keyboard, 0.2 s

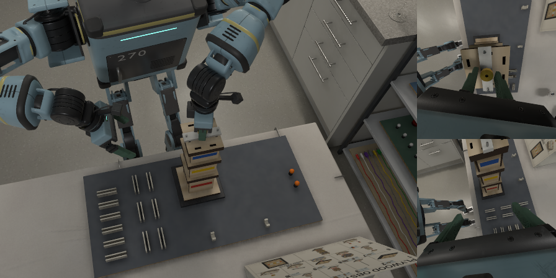R -169 906 569, 55 82 14, 26 -1 -96, 110. L 42 892 592, 1 100 1, -4 1 -100, 36. Base. Camera 1250, 6 84 53, 100 -7 0

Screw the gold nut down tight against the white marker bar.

L> r1 q22
